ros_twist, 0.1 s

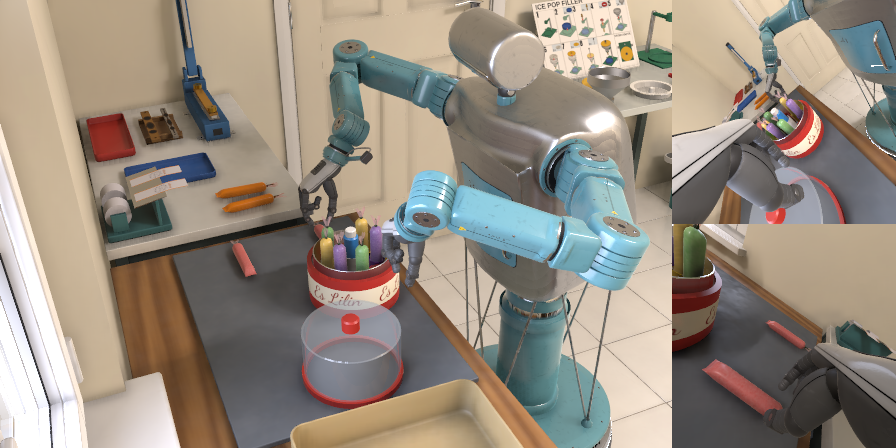R 480 -215 60, 1 18 -98, 100 -5 0, 18, tips 15 24 124, 16 70 126, 6 44 74. L 513 265 210, 0 0 -100, -5 100 0, 16, tips 15 -25 125, 15 -69 125, 7 -43 74. Base. Camera 1002 1188 928, -32 -80 -51, -92 40 -4

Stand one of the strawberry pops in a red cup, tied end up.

right_twist: {linear: {x: 0.001, y: 0.001, z: -0.095}, angular: {x: 0.00, y: 0.00, z: 0.00}}
right_gripper: {position: 0.018}
right_thumb: {thumb_x: 0.000, thumb_y: 0.000, thumb_z: 0.000}
right_index: {index_x: 0.000, index_y: 0.000, index_z: 0.000}
right_middle: {middle_x: 0.000, middle_y: 0.000, middle_z: 0.000}
left_twist: {linear: {x: 0.000, y: 0.000, z: 0.000}, angular: {x: 0.00, y: 0.00, z: 0.00}}
left_gripper: {position: 0.016}
left_thumb: {thumb_x: 0.000, thumb_y: 0.000, thumb_z: 0.000}
left_index: {index_x: 0.000, index_y: 0.000, index_z: 0.000}
left_middle: {middle_x: 0.000, middle_y: 0.000, middle_z: 0.000}
cmd_vel: {linear: {x: 0.000, y: 0.000}, angular: {z: 0.00}}
